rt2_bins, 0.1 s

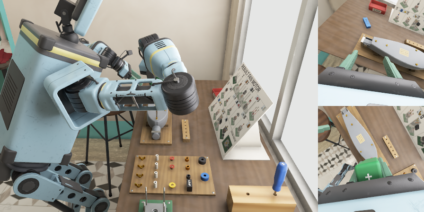R 408 -189 228, 27 18 -94, 56 -83 0, 42. L 483 93 130, 65 -33 -68, -45 -89 0, 75. Base. Camera -176 -1043 716, 50 71 -49, 82 -57 0

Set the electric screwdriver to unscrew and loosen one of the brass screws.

0 128 128 133 128 128 128 181 128 128 128 128 128 128 81 128 128 128
